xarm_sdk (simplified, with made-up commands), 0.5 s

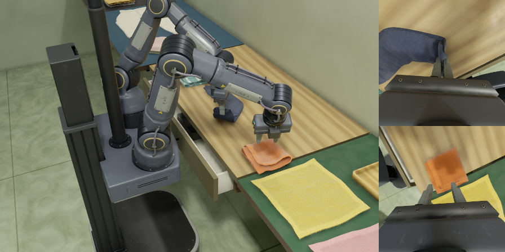R 396 -368 269, 13 35 -93, 94 -35 0, 45. L 394 -53 193, 3 1 -100, -65 -76 -2, 5. Base. Camera -194 -1171 1032, 30 75 -59, 92 -39 -4
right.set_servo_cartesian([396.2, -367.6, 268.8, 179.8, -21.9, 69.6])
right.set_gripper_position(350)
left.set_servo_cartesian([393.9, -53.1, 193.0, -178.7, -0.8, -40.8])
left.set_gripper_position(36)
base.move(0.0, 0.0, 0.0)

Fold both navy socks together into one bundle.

right.set_servo_cartesian([396.3, -367.7, 268.5, 179.8, -21.9, 69.6])
left.set_servo_cartesian([445.7, 21.5, 266.2, -182.9, -1.8, -27.2])
left.set_gripper_position(8)
base.move(0.0, 0.2, 0.0)
